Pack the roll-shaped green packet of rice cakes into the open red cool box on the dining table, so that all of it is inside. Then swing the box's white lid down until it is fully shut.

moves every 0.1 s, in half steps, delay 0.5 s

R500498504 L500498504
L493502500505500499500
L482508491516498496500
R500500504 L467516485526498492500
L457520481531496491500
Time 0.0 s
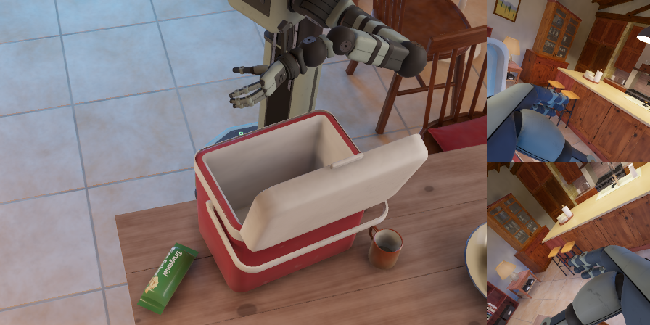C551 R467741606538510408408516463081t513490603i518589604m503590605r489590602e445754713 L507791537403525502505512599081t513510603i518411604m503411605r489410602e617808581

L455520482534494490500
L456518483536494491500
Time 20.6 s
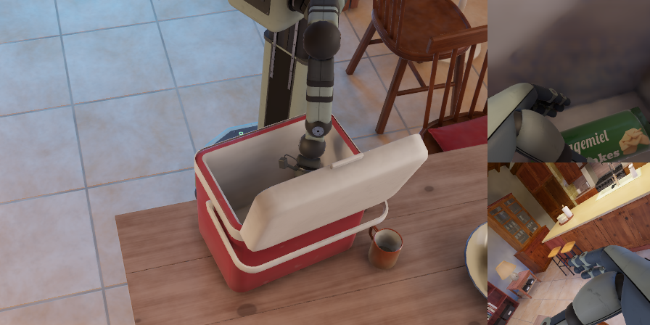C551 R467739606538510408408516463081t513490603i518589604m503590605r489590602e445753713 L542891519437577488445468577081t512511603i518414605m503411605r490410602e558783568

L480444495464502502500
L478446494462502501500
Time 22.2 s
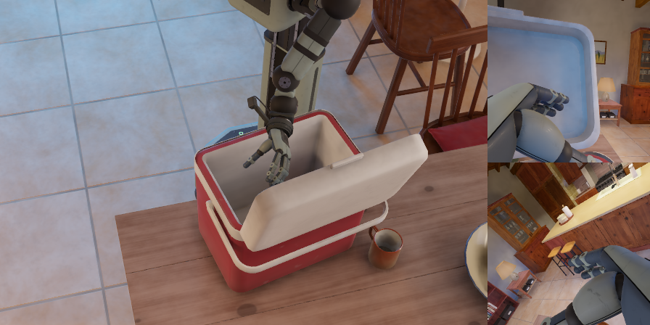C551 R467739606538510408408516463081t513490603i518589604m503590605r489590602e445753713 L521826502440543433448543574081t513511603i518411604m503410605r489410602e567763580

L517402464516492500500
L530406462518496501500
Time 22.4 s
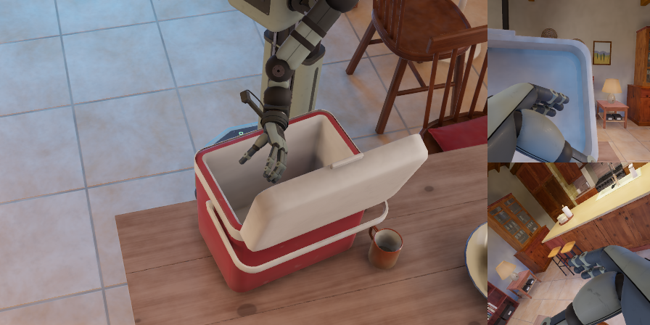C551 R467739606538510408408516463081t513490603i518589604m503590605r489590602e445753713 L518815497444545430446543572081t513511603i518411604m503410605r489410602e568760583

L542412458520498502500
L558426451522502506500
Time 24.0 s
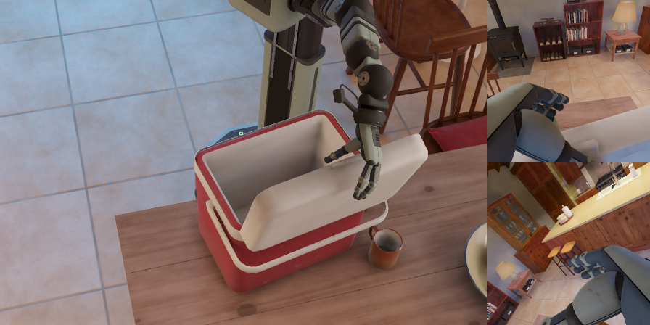C551 R467739606538510408408516463081t513490603i518589604m503590605r489590602e445753713 L562785468443576468447496585081t513511603i518411604m503410605r489410602e576769576

hold
L499498506
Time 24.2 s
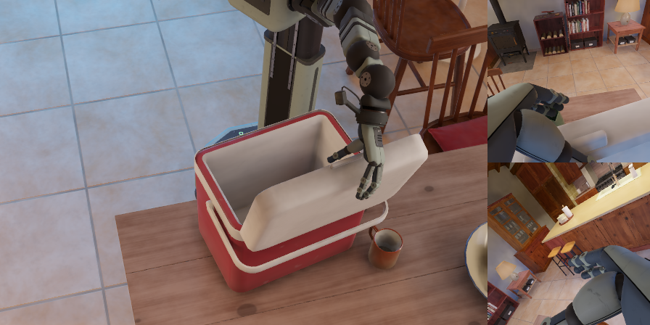C551 R467739606538510408408516463081t513490603i518589604m503590605r489590602e445753713 L564787470446579471446493584081t513511603i518411604m503410605r489410602e575770575

L498498508500498500500
L490496520505496496500
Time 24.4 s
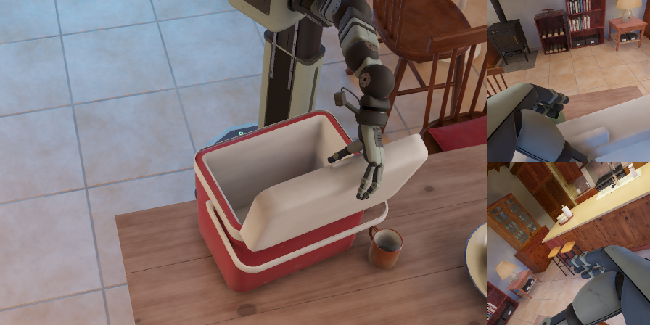C551 R467739606538510408408516463081t513490603i518589604m503590605r489590602e445753713 L564787470446579472446493584081t513511603i518411604m503410605r489410602e575770575

L481494535508496491500
L467492550508494486500
L454492561509490482500
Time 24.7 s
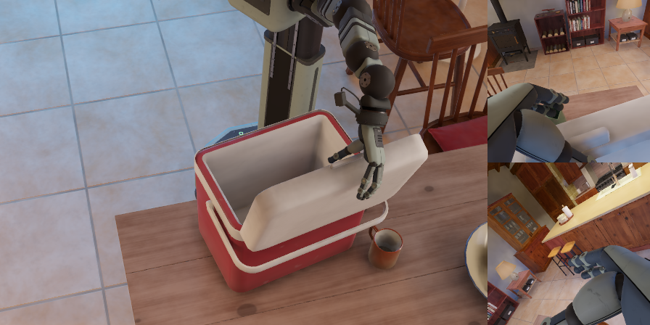C551 R467739606538510408408516463081t513490603i518589604m503590605r489590602e445753713 L564787470446579472446493584081t513511603i518411604m503410605r489410602e575770575

L441492572504490477500
L428498578499490474500r500504502
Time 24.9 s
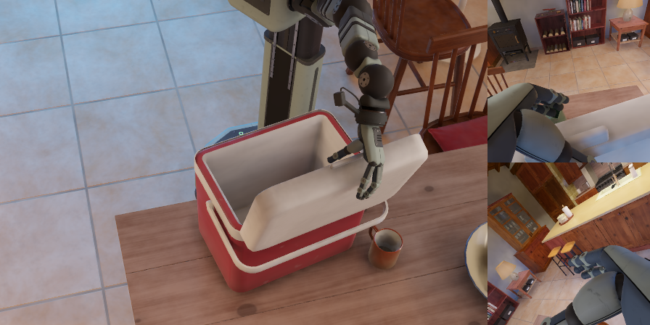C551 R467739606538510408408516463081t513490603i518589604m503590605r489590602e445753713 L563787470447580472445493583081t513511603i518411604m503410605r489410602e575769575

L423506582496490472500r500507503
L420518583493490473500r501509504
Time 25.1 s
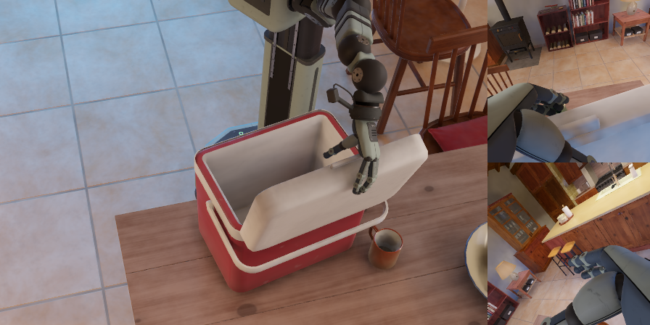C551 R467739606538510408408516463081t513490603i518589604m503590605r489590602e445753713 L561787474450583473443492582081t513511603i518411604m503410605r489410602e574766578

L426524579488490474500r501508503
L437524581483492474500
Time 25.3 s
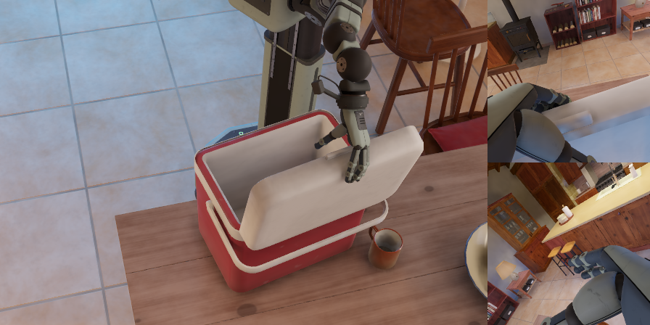C551 R468739606538510408408516463081t513490603i518589604m503590605r489590602e445753713 L555785483460588472438497579081t513511603i518410604m503410605r489405600e569757586

L448528586480496474500
L456534585480500474500r500498499
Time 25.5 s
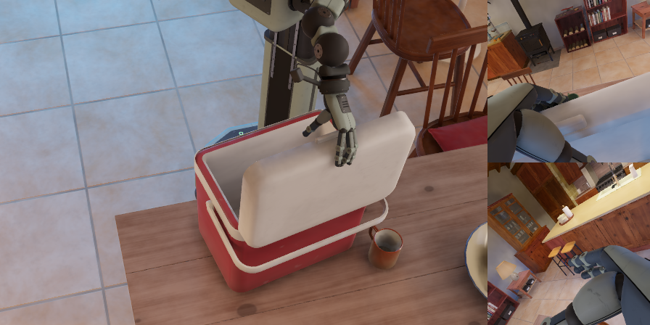C551 R468739607538510408408516463081t513490603i518589604m503590605r489590602e445753713 L548785492471590469435505576081t513511603i517410604m503410605r489406601e565751593

L459542580480504474500r500497499
L460550574482506473500r500497499
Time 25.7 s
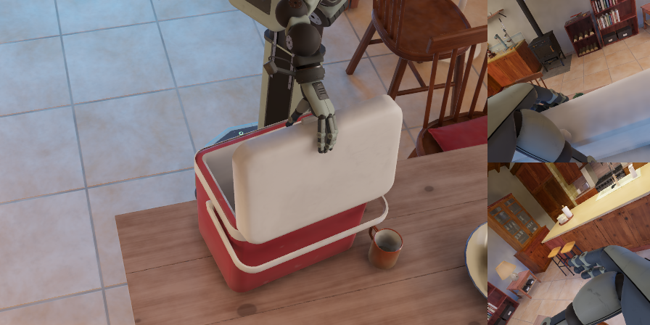C551 R467739606538510408408516464081t513490603i518589604m503590605r489590602e445753713 L542788498479591465433513574081t513511603i518410604m503410605r489410602e563749596

L462556563484510472500
L467558555486514473500
